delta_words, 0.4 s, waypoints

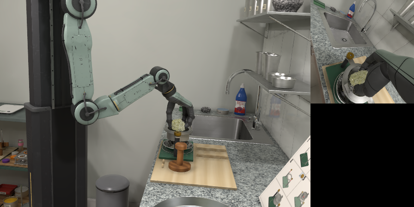R 126 415 1451, 0 100 0, 88 0 47, 46, tips 21 19 149, 27 81 150, 5 85 150, -16 77 146. Base. Camera 1466, 1 22 98, 100 -5 0

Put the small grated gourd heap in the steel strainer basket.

R up 1 open 25t499493500i501519500m500517499r500521500 B500500500
